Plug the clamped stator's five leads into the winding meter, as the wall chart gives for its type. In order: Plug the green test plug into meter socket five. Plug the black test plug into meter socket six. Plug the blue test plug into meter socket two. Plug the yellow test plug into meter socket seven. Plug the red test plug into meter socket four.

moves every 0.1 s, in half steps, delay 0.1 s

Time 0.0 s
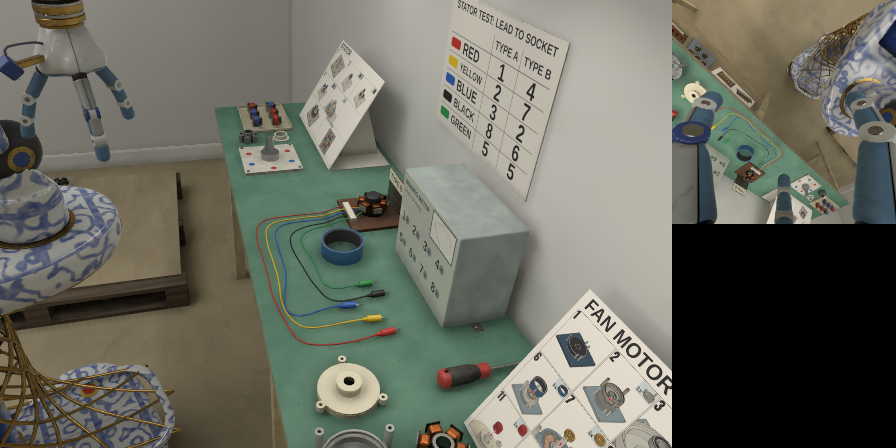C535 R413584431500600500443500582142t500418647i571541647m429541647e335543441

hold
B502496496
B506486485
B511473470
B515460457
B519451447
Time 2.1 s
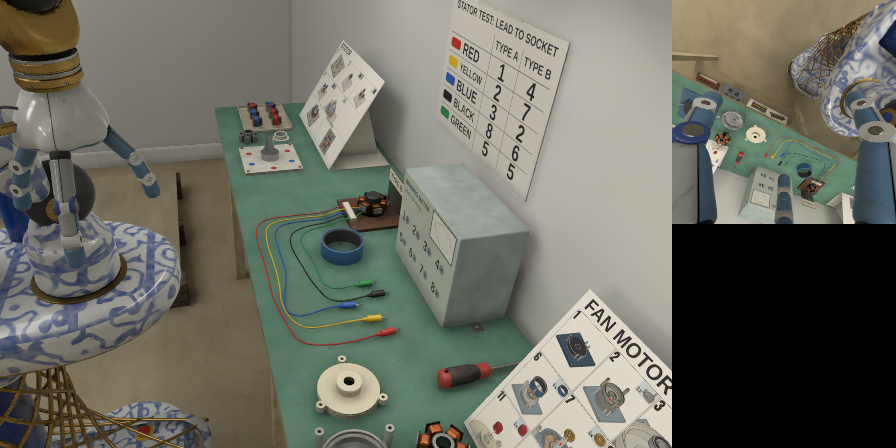C535 R433585377500600500474500597142t500418647i571541647m429541647e362543412

R500536500e500536500
R500548500e497544499
R500552500e497546499
R500548500e500544500
R502544499e500544500
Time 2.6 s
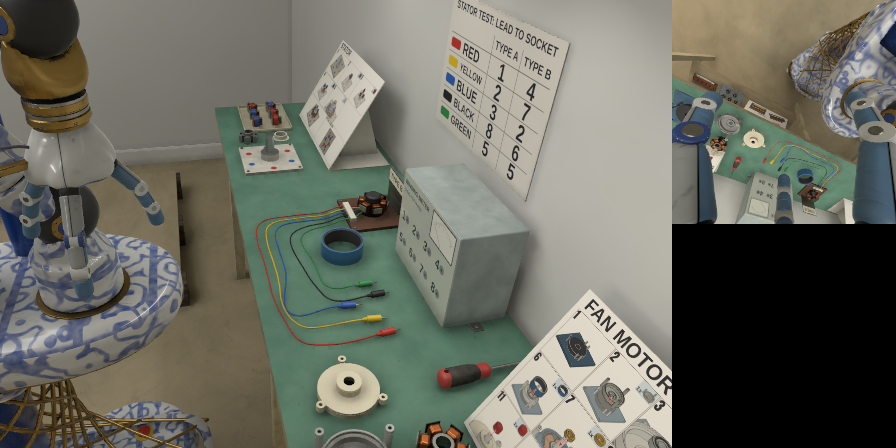C535 R433596377500600500474500597142t500418647i571541647m429541647e362552412

R500544500e500544500
R500542500e500542500
R500536500e500540500
R500524500e504536500
R500510500
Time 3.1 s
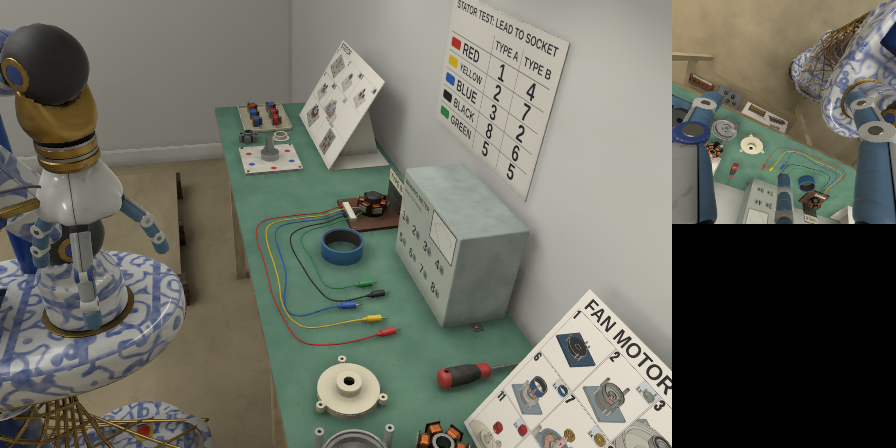C535 R433607377500600500474500597142t500418647i571541647m429541647e362563412

hold
hold
R500502500
hold
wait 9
R512504514504512500500t500504500i497498500m503498500
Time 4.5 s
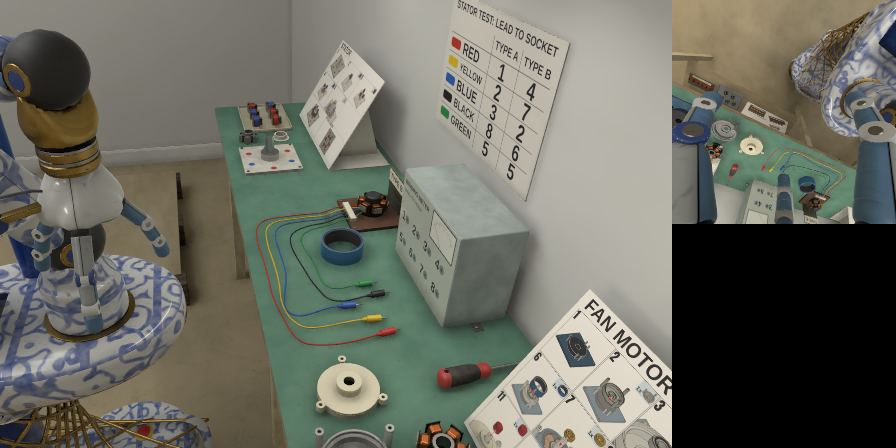C535 R433607377500600500474500597142t500418647i571541647m429541647e362565412

R527510529507524501500t500509500i492495500m508495500
R536514537509532500500t500512500i490494500m510494500
R539514542511534499500t500510500i491495500m509495500
R537514543512536498500t500508500i491495500m509495500
R540514544512536498500t500506500i491495500m509495500
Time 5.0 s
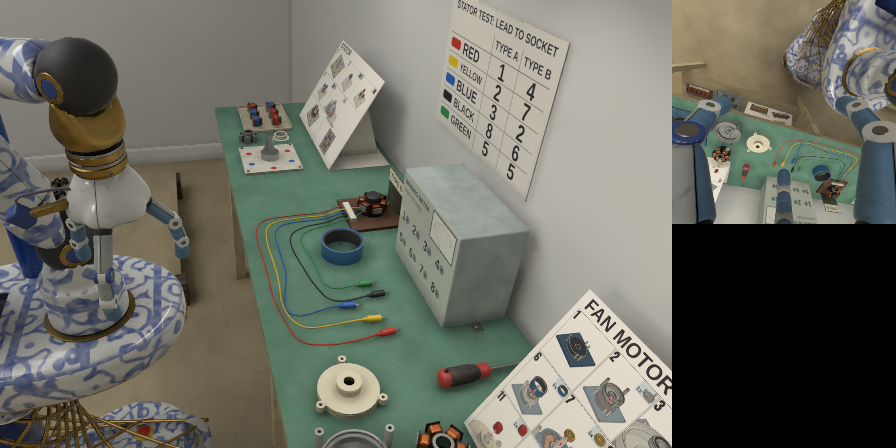C535 R439610384501600506495494600124t500430647i561535647m439535647e367562416

R540514544512536498500t500505500i491495500m509495500
R540516544512536498500t500506500i491495500m509495500
R540516544512538498500t500507500i491495500m509495500
R539514542513538500500t500507500i490495500m510495500
R539514542513536500500t500508500i490494500m510494500
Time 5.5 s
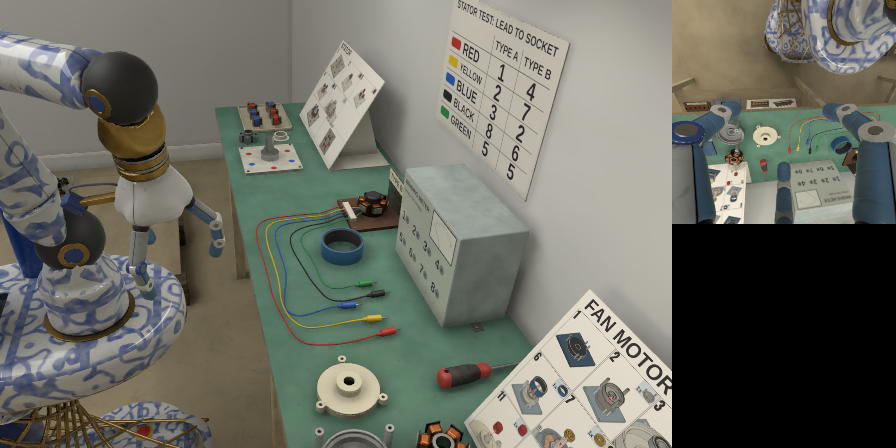C535 R450614397506599516528484595098t500440647i548528647m452528647e373559421

R540516544512536498500t500508500i490494496m510494496
R538516545512536498500t500508499i490494491m510494491
R538514545512536498500t500508500i490494488m510494488
R540514544512536498500t500510496i490494489m510494489
R539514542512536498500t500512492i490495493m510494493
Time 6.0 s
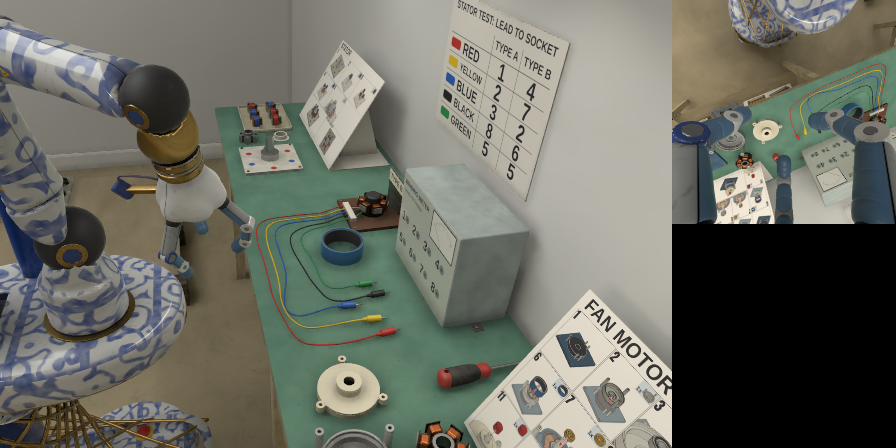C535 R461618409512596524557474578065t500452646i532518639m468518639e377558425

R537516543512538498500t500512488i491495497m509495497
R537516543511536499500t500512489i491495499m509495499
R537514543511536499500t500510494i496497500m505497500
R540514544512536498500t500507497i496497500m504497500
R538514545512536498500t500505499i496498500m504498500
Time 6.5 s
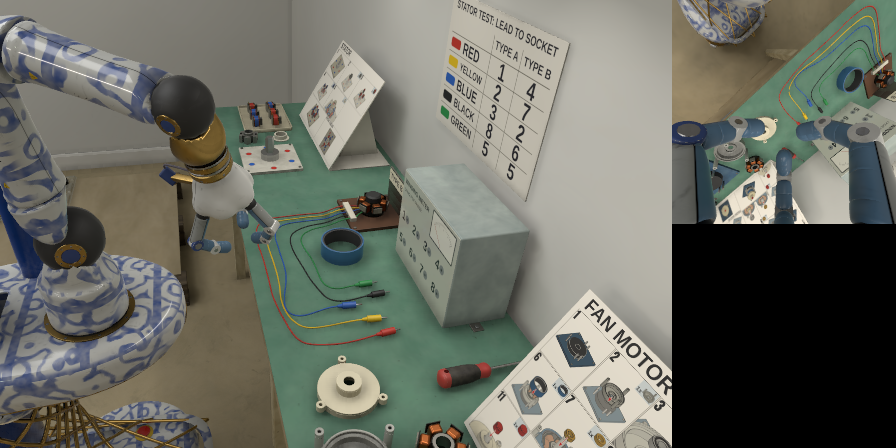C535 R471622420521594527579467552033t500470633i519511633m481511633e380557428

R538514545512538498500t500505500
R538516545512538498500t500505500
R540516544512536498500t500506500
R538514545512536498500t500505500
R538514545511536496500t500501499i498498499m502499499
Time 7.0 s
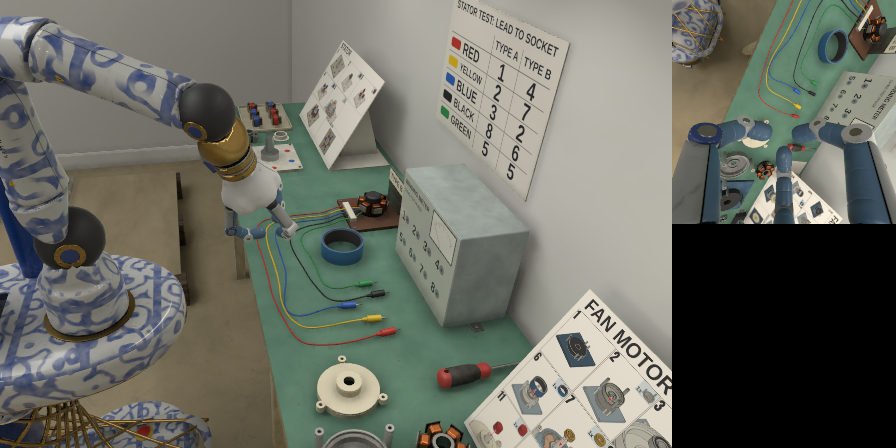C535 R482626432532590529591462519022t500478633i515509633m485509633e383556430

R538514545511536496500t500504497i493495495m507496495
R540516544512536498500t500501499i499499499m501499499
R540514544512536498500t500502501i502501501m498501501
R538514545512536498500t500500502
R539514547512536498500
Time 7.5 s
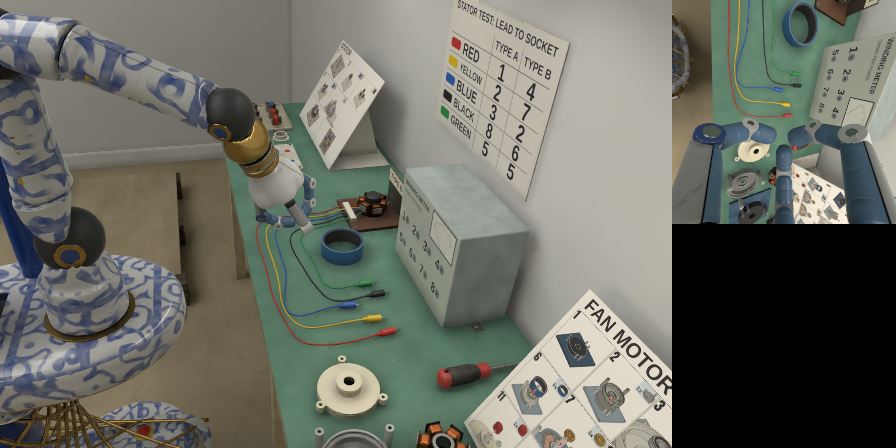C535 R492630444542587526591461485015t500482631i513507631m487507631e387556433

R539514547512536498500
R539514547510536497500
R538514545510536497500
R538514545512536498500
R541514546512536498500
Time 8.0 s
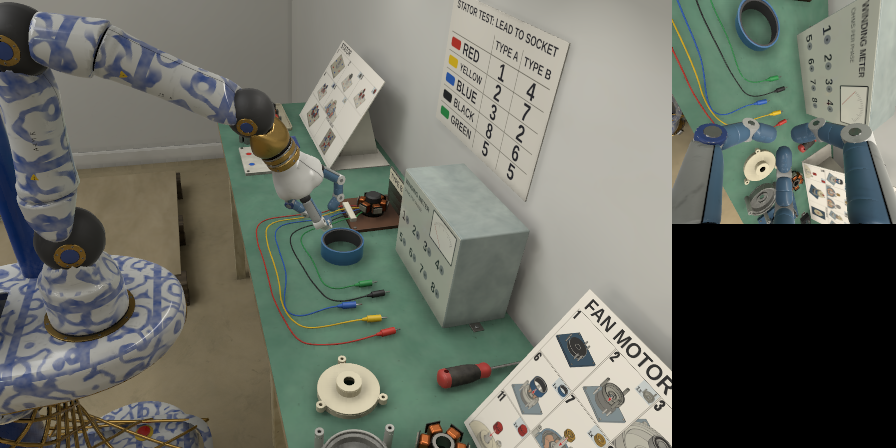C535 R503634456550585519580464452019t500482633i515508632m485509632e395555437

R541514546512536498500
R539514547511536496500
R538514545510532497500
R535514543508526498500
R529510532506516499500
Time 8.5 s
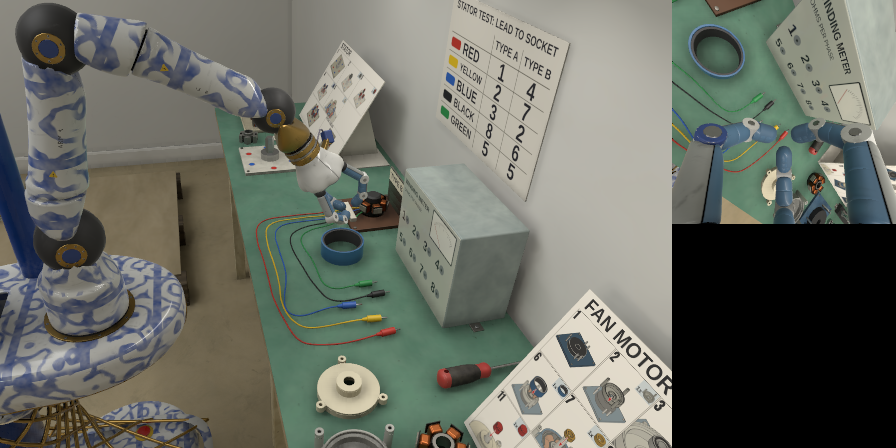C535 R513638468556582511559470426019t500482633i515508632m485509632e405557443

R519506522
R509502509
hold
R500500500
hold
hold
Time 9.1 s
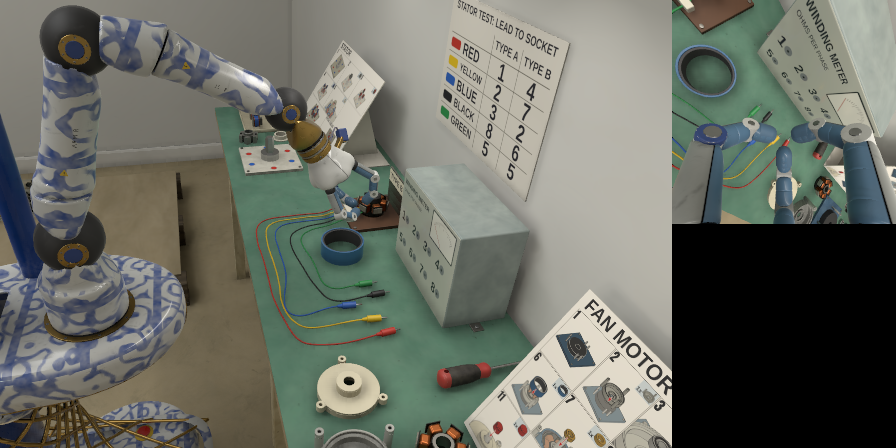C535 R518640473557582509554472421019t500482633i515508632m485509632e410558446

hold
R499498498
R501498497
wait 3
R500502500
R500512500e498514501
R500524500e498528501
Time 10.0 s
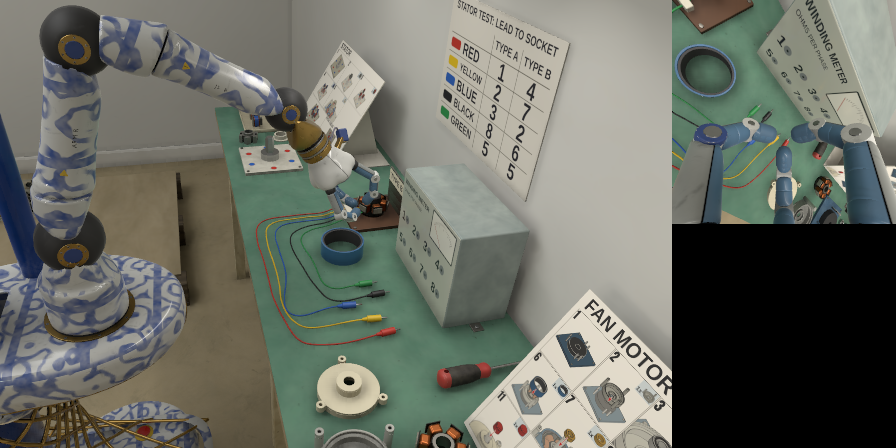C535 R518640473557582509554472421019t500482633i515508632m485509632e410558446

R500538500e498540501
R500546500e501544502
R500556500e504546503
R500552500e503544501
R500546500e502542499
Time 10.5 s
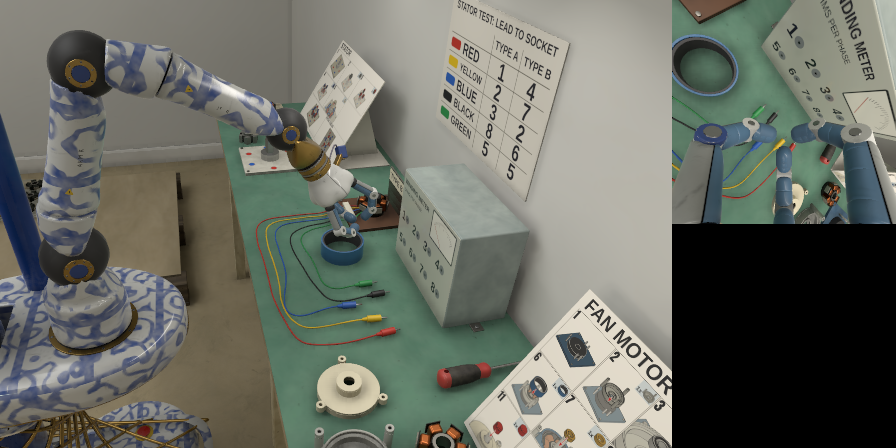C535 R518650473557582509554472421019t500482633i515508632m485509632e410567447

R500542500e500542500
R500540500e498542501
R500540500e498542501
R499540498e499542498
R500540500e499542498
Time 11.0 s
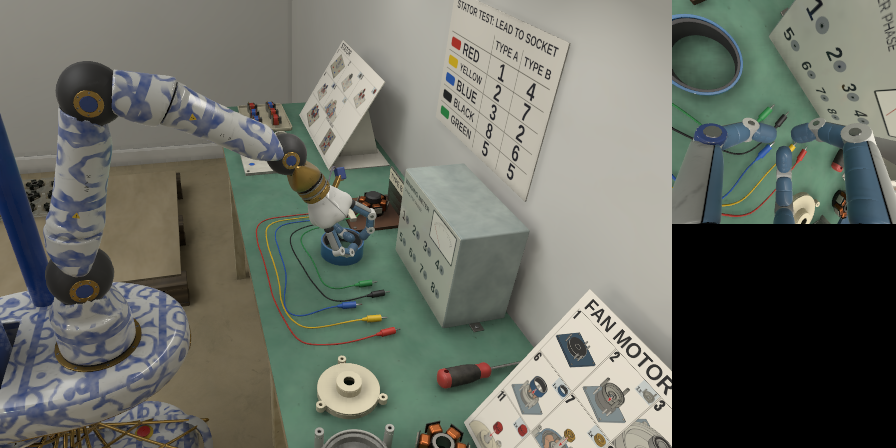C535 R518662473557582509554471421019t500482633i515508632m485509632e410579447

R500542500e500542500
R500542500e500542500
R500542500e500544500
R500540500e500544500
R500536500e497542499
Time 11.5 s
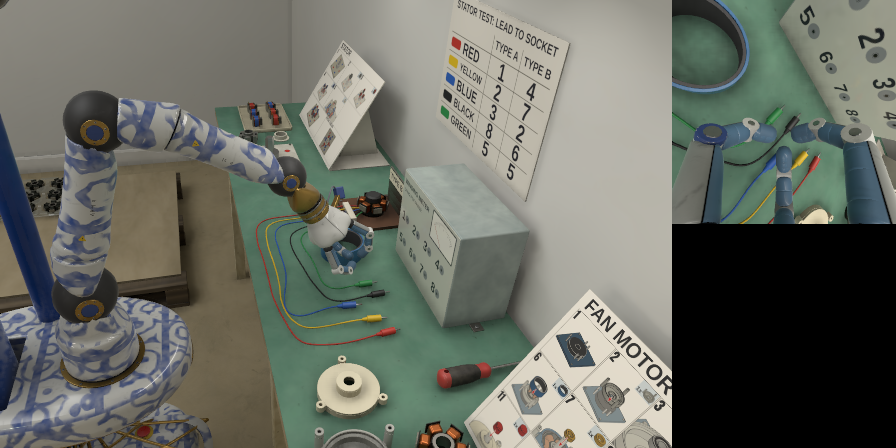C535 R518673473557582509554471421019t500482633i515508632m485509632e410590447

R500526500e496538497
R500512500
hold
hold
hold
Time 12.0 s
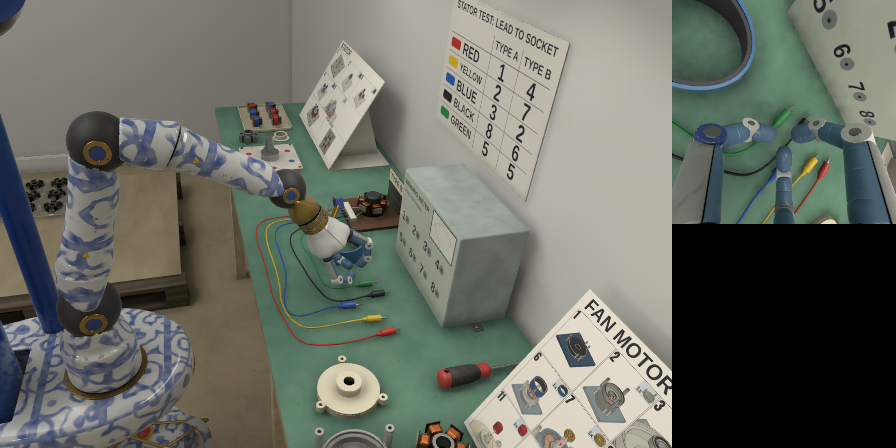C535 R518678473557582509554471421019t500482633i515508632m485509632e410597446

hold
R504518498498492501500
R509536495498484501500
R512544498500484500500
R512540500500488500500
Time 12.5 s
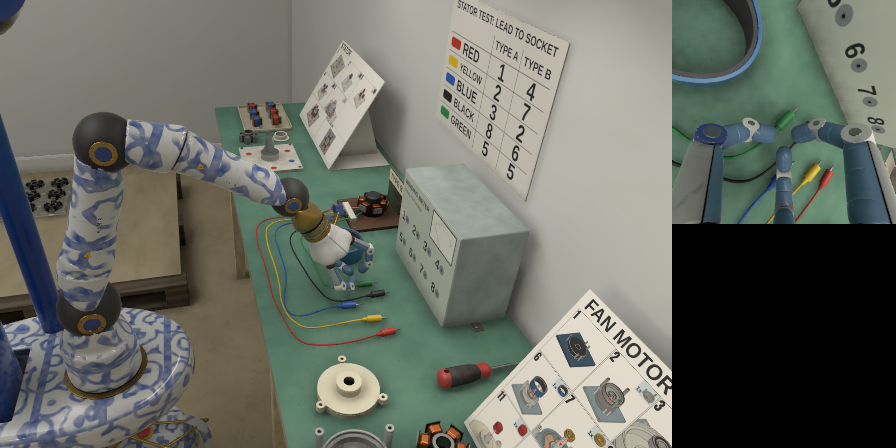C535 R519683472555582512560471425019t500482633i515508632m485509632e412597447

R510530501500492500500
R504518500
R500510500
hold
hold
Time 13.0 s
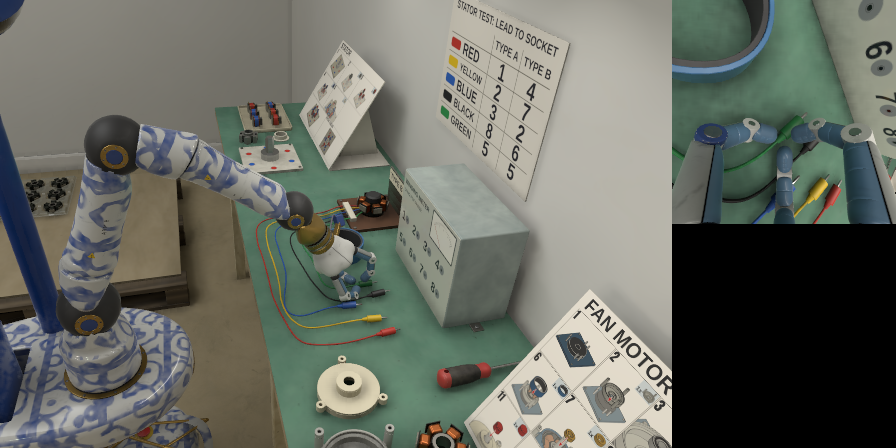C535 R521688473555582515563471428019t500483632i515508632m485509632e416599447

Rm499499501
hold
hold
Rt500504500i497498500m502497500
Ri496498500m504497500
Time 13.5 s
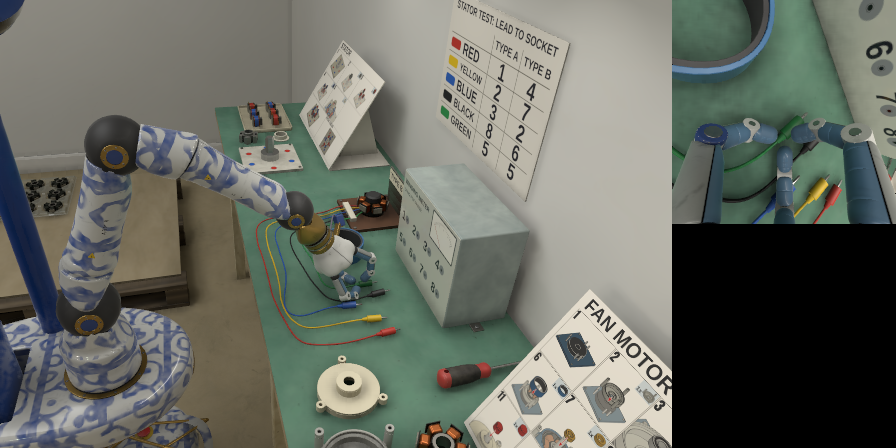C535 R521688473555582515563471428018t500483632i515508632m485509632e416599447

Rt500505500i496498500
Rt500504500i500501500m504497500
R500504500t500504500m504497500
Rt500499500i501500500m504497500
Rm504497500
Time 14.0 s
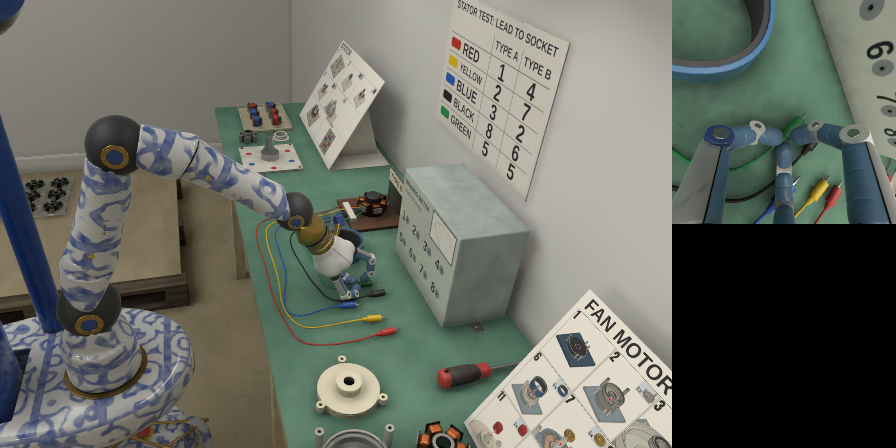C535 R521689473555582515563471428009t500489632i513509632m491506633e416599447

Rt500503498i497497498m504498497
R500500500i496497498
R501488502
R503470505500502500500i496498498m504497496
R508450519501504497500t500504498i496498498m505496496
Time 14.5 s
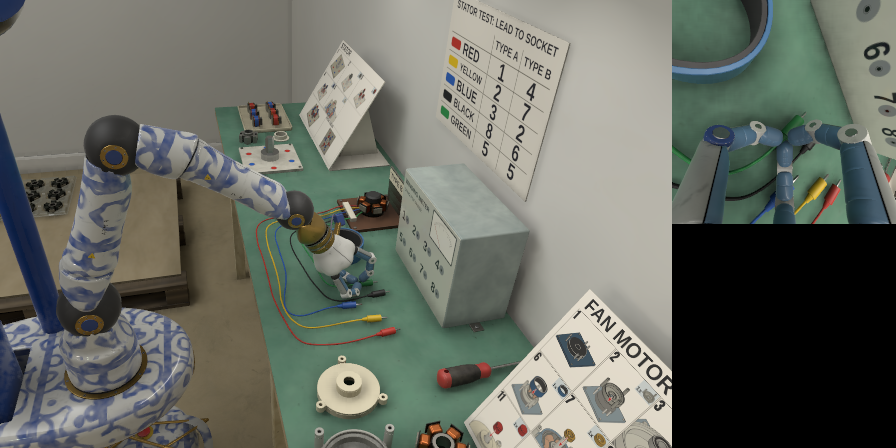C535 R521687473555582515563471428006t500490632i511506631m492506633e416599447

R514446538501506497500t500505497i496498498m506495495
R523458563501510497500i496498498
R531478577501512497500t500506497i497498499m507494494
R531492574500510496500i497498498m508493493
R530498559500506496500t500507496i497498498m509493493
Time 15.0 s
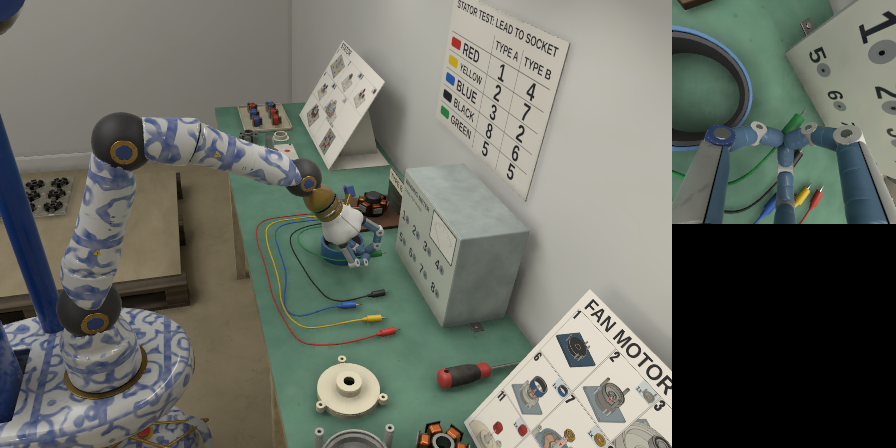C535 R526677486557581511557470423002t500491632i507504628m493506632e417599452

R526500536501504497500t500507495i496498498m510492492
R520500516t500508495i495498497
R515498506502500499500i494497497m511491491
R508500502t500509494i494497496m512490490
Rt500509494i493496496m512490489
